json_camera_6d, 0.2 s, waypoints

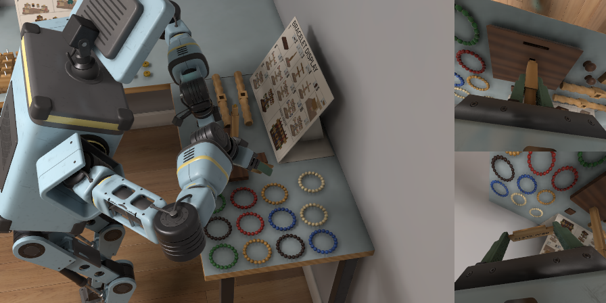R 73 42 1650, 57 34 75, -72 -22 65, 89. L -42 -44 1911, 24 62 74, -18 -72 67, 21. Base. Camera 1481, 1 -67 -74
{"right": {"position": [0.073, 0.042, 1.650], "rotation": [-0.387, 0.914, -0.119, -0.723, -0.221, 0.654], "gripper": 0.089}, "left": {"position": [-0.042, -0.044, 1.911], "rotation": [-0.954, 0.293, 0.061, -0.179, -0.724, 0.666], "gripper": 0.021}, "base": [0.000, 0.000, 0.000]}

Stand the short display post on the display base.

{"right": {"position": [0.073, 0.042, 1.650], "rotation": [-0.387, 0.914, -0.120, -0.723, -0.221, 0.654], "gripper": 0.080}, "left": {"position": [-0.041, -0.040, 1.914], "rotation": [-0.952, 0.298, 0.063, -0.184, -0.726, 0.663], "gripper": 0.010}, "base": [0.000, 0.000, 0.000]}
